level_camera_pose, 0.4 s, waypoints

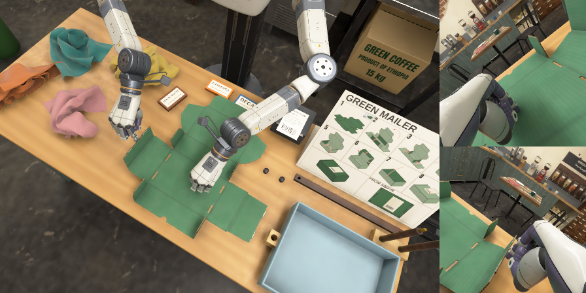R -205 779 392, 5 95 -32, -31 -29 -91, 0, tips 21 44 80, 17 48 125, 6 44 74, -10 40 66, -22 38 60. L -16 870 280, -20 97 -16, 58 25 77, 0, tips 21 -44 80, 17 -48 124, 6 -43 74, -10 -41 66, -22 -39 60. Base. Camera 884, 6 90 43, 100 -7 0
R449695348505595468469471409000t500500500i500500500m500500500r500500500l500500500 L496717320480597484558525577000t500500500i500500500m500500500r500500500l500500500 B500500500

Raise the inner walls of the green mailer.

R463689339506594466474468409000i499501500r500499501 L496719320480597485558524578000i499498501
